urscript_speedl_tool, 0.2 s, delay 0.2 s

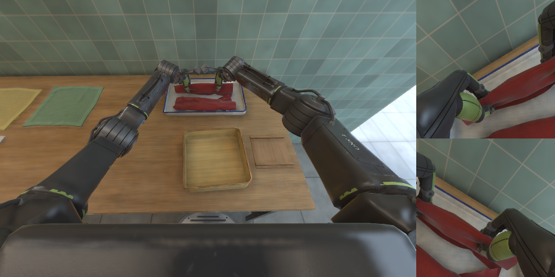R 49 499 627, -14 98 13, -2 -13 99, 1, tips 16 33 125, 25 51 126, 5 46 125, -10 43 56, -22 42 51. L -101 510 629, 15 98 13, 1 13 -99, 0, tips 16 -35 125, 25 -50 126, 6 -46 124, -10 -43 56, -22 -42 51. Base. Head 0 57. Camera 541, 0 84 54, 100 0 0

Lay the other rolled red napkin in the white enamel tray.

speedl(in_tool([0.000, -0.007, 0.023, 0.02, 0.01, 0.00]), a=5) # right
rq_move(255) # right
set_thumb([-0.003, 0.002, 0.000]) # right
set_index([0.000, 0.000, 0.000]) # right
set_middle([0.000, 0.000, 0.000]) # right
set_ring([0.000, 0.000, 0.000]) # right
set_little([0.000, 0.000, 0.000]) # right
speedl(in_tool([-0.002, 0.008, 0.023, -0.02, 0.00, -0.01]), a=5) # left
rq_move(255) # left
set_thumb([0.000, -0.016, -0.005]) # left
set_index([-0.005, 0.011, -0.005]) # left
set_middle([0.000, 0.014, -0.005]) # left
set_ring([0.000, 0.000, 0.000]) # left
set_little([0.000, 0.000, 0.000]) # left
set_base([0.000, 0.000, 0.00])
set_head([0.00, 0.00])
